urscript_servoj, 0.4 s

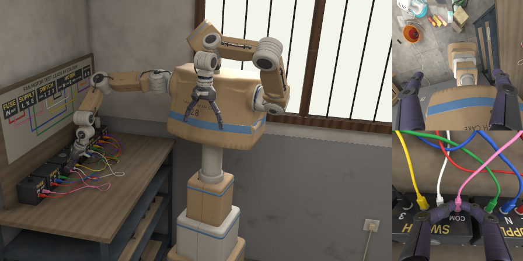R joints 70 80 -111 90 -46 -29 83, 271 -651 50, 11 -42 -90, 96 27 0, 5, tips 0 -10 144, 0 11 145. L joints 140 5 -91 99 -84 50 -83, 276 70 452, 0 0 -100, 0 -100 0, 126, tips 0 75 146, 0 -74 147. Torso joints 638. Base. Camera 1510 635 981, -83 -40 -38, -44 90 3
servoj([1.2251, 1.3961, -1.9446, 1.5744, -0.8019, -0.5076, 1.4546]) # right
rq_move(246) # right
set_thumb([0.000, -0.010, 0.144]) # right
set_index([0.000, 0.011, 0.145]) # right
servoj([2.4510, 0.0831, -1.5925, 1.7287, -1.4608, 0.8722, -1.4540]) # left
rq_move(0) # left
set_thumb([0.000, 0.075, 0.146]) # left
set_index([0.000, -0.074, 0.147]) # left
set_torso([0.638])
set_base([0.000, 0.000, 0.0000])

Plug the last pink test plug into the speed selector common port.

servoj([1.2238, 1.3994, -1.9406, 1.5999, -0.8135, -0.5298, 1.4743]) # right
rq_move(255) # right
set_thumb([0.000, 0.016, 0.128]) # right
set_index([0.000, -0.029, 0.117]) # right
servoj([2.4511, 0.0913, -1.5869, 1.7400, -1.4609, 0.8713, -1.4478]) # left
set_base([0.000, 0.000, -0.0001])
